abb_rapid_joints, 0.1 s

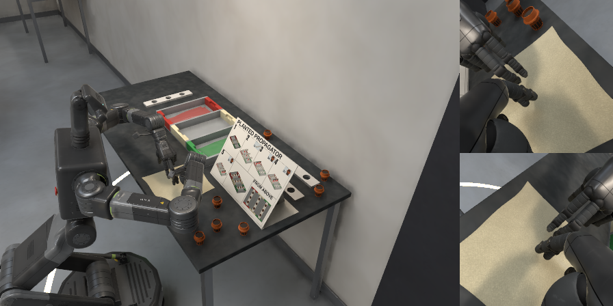R joints 100 38 -92 108 112 -61 -44, 414 -46 39, 2 -4 -100, -29 96 -5, 96, tips 15 -12 123, 24 106 124, 6 106 125, -10 40 66, -21 39 60. L joints 72 55 -61 129 88 -70 -10, 374 119 39, -1 4 -100, -20 98 5, 96, tips 15 12 123, 24 -106 124, 6 -106 125, -10 -40 66, -21 -39 59. Torso joints 180. Base. Camera 134 -1307 1157, 30 75 -59, 93 -36 1
T_ROB_R: MoveAbsJ [99.7,38.2,-92.2,107.7,111.9,-61.2,-43.9], vmax, fine, tool0;
T_ROB_R: g_MoveTo 96.0;
T_ROB_R: Set_thumb [15.0,-11.8,123.0];
T_ROB_R: Set_index [24.3,106.0,124.1];
T_ROB_R: Set_middle [6.4,106.0,125.1];
T_ROB_R: Set_ring [-9.9,40.2,65.8];
T_ROB_R: Set_little [-21.4,39.2,59.6];
T_ROB_L: MoveAbsJ [72.4,55.0,-60.8,128.6,87.5,-70.4,-10.3], vmax, fine, tool0;
T_ROB_L: g_MoveTo 96.0;
T_ROB_L: Set_thumb [15.0,12.3,122.9];
T_ROB_L: Set_index [23.8,-105.8,124.3];
T_ROB_L: Set_middle [6.3,-106.2,125.3];
T_ROB_L: Set_ring [-10.1,-40.1,66.0];
T_ROB_L: Set_little [-21.1,-39.4,59.4];
Set_torso [180.1];
Set_base [0.0,0.0,0.0];

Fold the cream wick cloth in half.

T_ROB_R: MoveAbsJ [99.8,40.3,-92.4,112.7,111.4,-61.0,-42.2], vmax, fine, tool0;
T_ROB_R: Set_thumb [14.9,-12.1,123.5];
T_ROB_R: Set_index [24.2,106.2,124.6];
T_ROB_R: Set_middle [6.4,105.9,125.3];
T_ROB_R: Set_ring [-9.9,40.2,65.9];
T_ROB_R: Set_little [-20.8,39.3,59.2];
T_ROB_L: MoveAbsJ [71.4,56.4,-60.7,134.0,86.0,-70.0,-6.1], vmax, fine, tool0;
T_ROB_L: Set_thumb [15.1,11.9,123.3];
T_ROB_L: Set_index [24.0,-105.9,124.5];
T_ROB_L: Set_middle [6.3,-106.0,125.2];
T_ROB_L: Set_ring [-10.2,-40.0,66.1];
T_ROB_L: Set_little [-21.6,-39.4,59.6];
